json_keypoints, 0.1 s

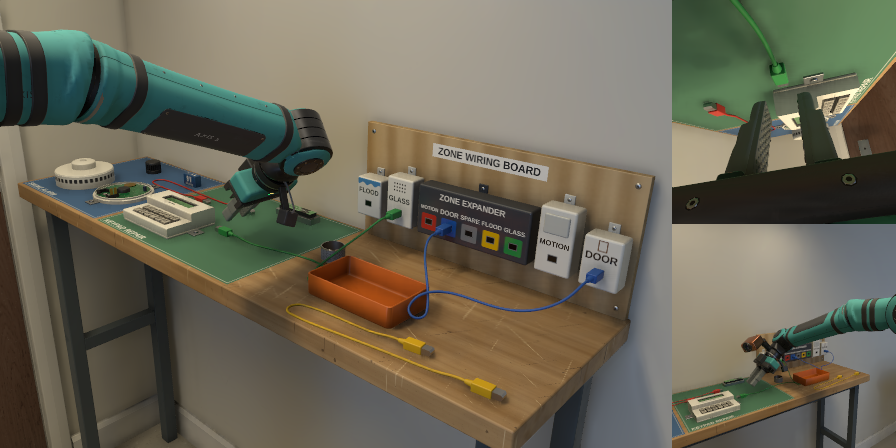R 743 -25 57, 22 70 -68, -95 30 0, 23. Camera -162 -640 447, 85 39 -36, 43 -91 1
{"arm": {"points": [716.9, -108.7, 138.9, 763.9, -31.8, 56.8, 722.7, -18.6, 56.9]}}

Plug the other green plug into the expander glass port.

{"arm": {"points": [723.3, -87.0, 109.0, 772.7, -8.1, 30.2, 731.7, 5.8, 30.3]}}
